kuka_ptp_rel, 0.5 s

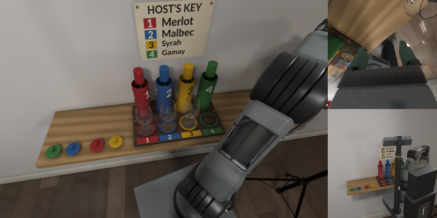R joints 67 21 78 0 81 -22, 248 -444 207, 0 1 -100, -70 -71 -1, 77. Torso joints 369. Base. Camera 11 139 592, 59 -23 -77, -36 -93 0

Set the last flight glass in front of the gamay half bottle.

PTP_REL {A1 6.29, A2 21.34, A3 -32.46, A4 -0.13, A5 11.24, A6 0.29}
